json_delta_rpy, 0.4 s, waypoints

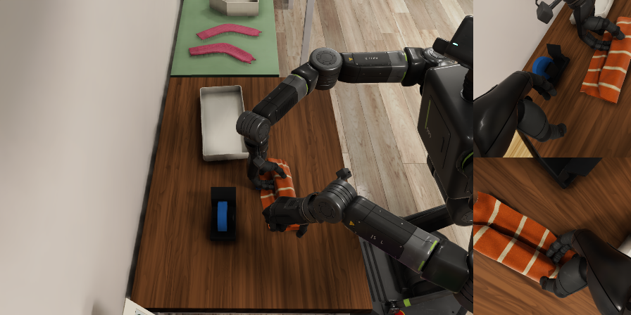R 537 1 31, -73 -2 -69, 69 2 -73, 34, tips 15 21 124, 24 72 125, 6 69 124, -10 40 65, -22 40 56. L 540 232 128, 0 0 -100, -82 57 0, 52, tips 15 -13 125, 24 -80 125, 7 -80 125, -10 -40 66, -22 -39 60. Base. Camera 683 863 1078, -2 -68 -74, -100 5 -1

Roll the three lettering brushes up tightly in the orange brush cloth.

{"right": {"position": {"x": 0.3, "y": -0.7, "z": 0.4}, "rotation": {"roll": 0.0, "pitch": -5.3, "yaw": 0.0}, "grip": 0.42, "thumb": {"thumb_x": 0.4, "thumb_y": -0.5, "thumb_z": -0.5}, "index": {"index_x": -0.1, "index_y": -0.2, "index_z": 0.3}, "middle": {"middle_x": 0.0, "middle_y": 11.0, "middle_z": 2.0}, "ring": {"ring_x": 0.0, "ring_y": -0.1, "ring_z": 0.2}, "little": {"little_x": 0.0, "little_y": 0.1, "little_z": 1.0}}, "left": {"position": {"x": 0.0, "y": 0.3, "z": 0.0}, "rotation": {"roll": 0.1, "pitch": 0.2, "yaw": -0.1}, "grip": 0.55, "thumb": {"thumb_x": 0.1, "thumb_y": 0.0, "thumb_z": 0.0}, "index": {"index_x": 0.0, "index_y": 0.3, "index_z": 0.0}, "middle": {"middle_x": 0.0, "middle_y": 0.1, "middle_z": 0.0}, "ring": {"ring_x": 0.0, "ring_y": 0.0, "ring_z": 0.1}, "little": {"little_x": 0.8, "little_y": 0.2, "little_z": -0.7}}, "base": {"forward": 0.2, "left": 0.0, "turn_left": 0.0}}
